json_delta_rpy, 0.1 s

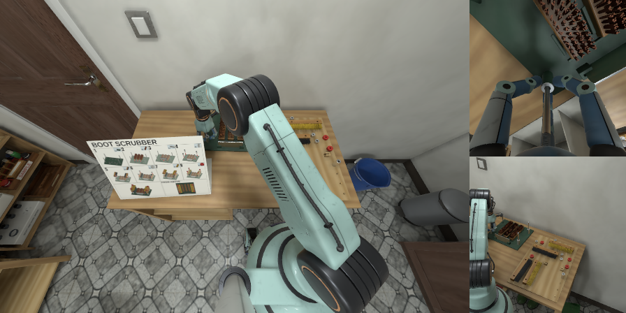R 516 356 58, 0 2 -100, -95 -33 0, 22, tips 0 -19 146, 16 9 147, -17 10 147. Base. Head 0 62. Camera 34 210 741, 47 0 -88, 0 -100 0

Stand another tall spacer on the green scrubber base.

{"arm": {"grip": 0.03, "thumb": {"thumb_x": 0.0, "thumb_y": 1.3, "thumb_z": 0.0}, "index": {"index_x": -1.4, "index_y": -0.8, "index_z": 0.1}, "middle": {"middle_x": 1.2, "middle_y": -0.7, "middle_z": 0.0}}}
